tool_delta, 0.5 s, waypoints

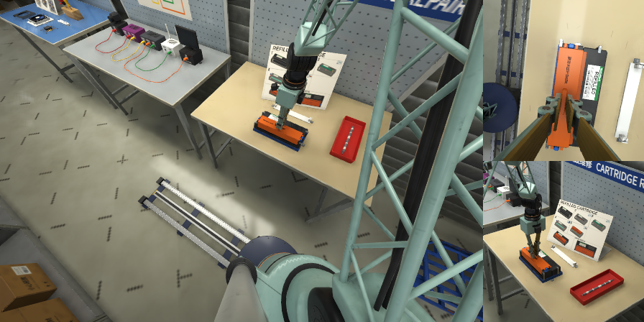R 208 654 581, 0 100 0, 53 0 85, 11. Camera 759, 0 88 48, 100 0 0

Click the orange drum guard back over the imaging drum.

R499500502500500500489
